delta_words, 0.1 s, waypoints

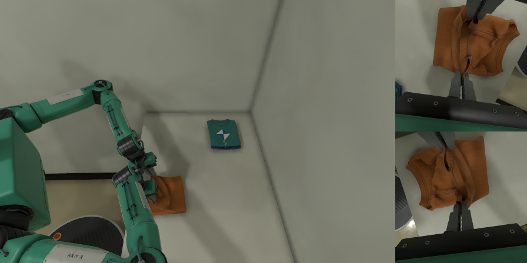R -158 897 443, 32 94 12, 94 -33 9, 4. L -173 897 559, 35 94 -2, -93 34 -15, 4. Base. Camera 1018, 3 73 68, 100 -4 0

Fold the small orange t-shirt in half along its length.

R left 22 down 32 near 3 tipright 1 close 4 L left 22 down 31 near 2 tipright 1 close 4 B500500500
